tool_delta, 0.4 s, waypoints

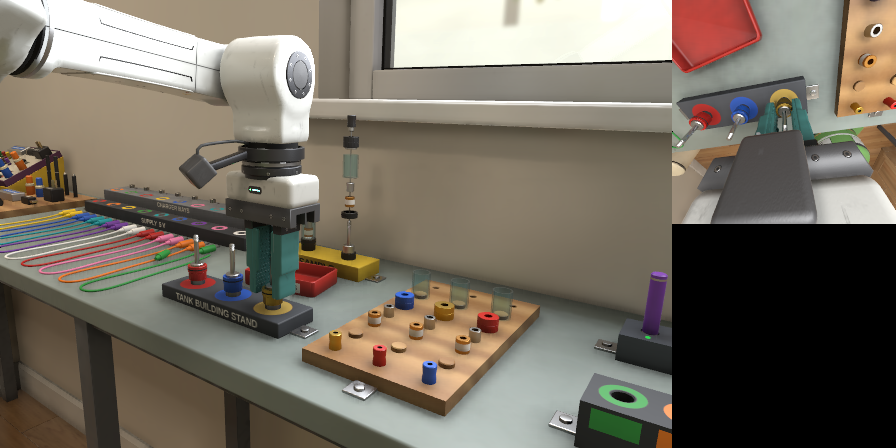R -68 198 557, 0 100 0, 80 0 -60, 23. Base. Camera 246, 0 23 97, 100 -2 0

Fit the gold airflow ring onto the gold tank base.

R500500500500500500512 B500500500
